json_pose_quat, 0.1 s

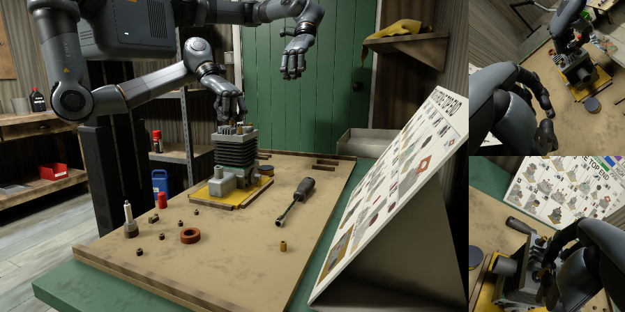R 421 -7 182, 4 -4 -100, 97 -25 5, 0, tips 17 35 107, 25 56 109, 6 45 64, -14 42 57. L 520 194 285, 0 0 -100, -4 100 0, 3, tips 17 -32 107, 25 -60 109, 6 -44 75, -13 -40 67. Base. Camera 848 -650 301, -53 81 -26, 84 54 -5
{"right": {"position": [0.421, -0.007, 0.182], "rotation": [0.027, 0.792, 0.610, 0.005], "gripper": 0.000, "thumb": [0.017, 0.035, 0.107], "index": [0.025, 0.056, 0.109], "middle": [0.006, 0.045, 0.064], "ring": [-0.014, 0.042, 0.057]}, "left": {"position": [0.520, 0.194, 0.285], "rotation": [0.002, 0.021, -1.000, -0.001], "gripper": 0.003, "thumb": [0.017, -0.032, 0.107], "index": [0.025, -0.060, 0.109], "middle": [0.006, -0.044, 0.075], "ring": [-0.013, -0.040, 0.067]}, "base": [0.000, 0.000, 0.000]}

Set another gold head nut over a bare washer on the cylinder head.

{"right": {"position": [0.421, -0.007, 0.179], "thumb": [0.018, 0.040, 0.105], "index": [0.025, 0.050, 0.106], "middle": [0.006, 0.045, 0.063], "ring": [-0.013, 0.041, 0.057]}, "left": {"gripper": 0.004, "thumb": [0.017, -0.032, 0.108]}}
